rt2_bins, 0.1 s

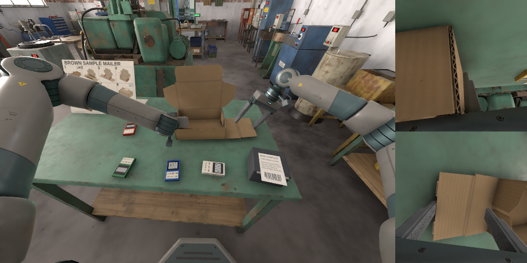R 664 -237 45, -1 43 -90, -2 90 43, 100. L 704 112 27, 81 -2 -59, -1 100 -5, 9. Base. Head 1 43. Camera 138 1 483, 73 1 -69, 2 -100 0

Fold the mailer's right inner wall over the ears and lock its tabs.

0 128 132 132 129 127 128 56 128 128 128 131 129 126 255 128 128 128 128 128
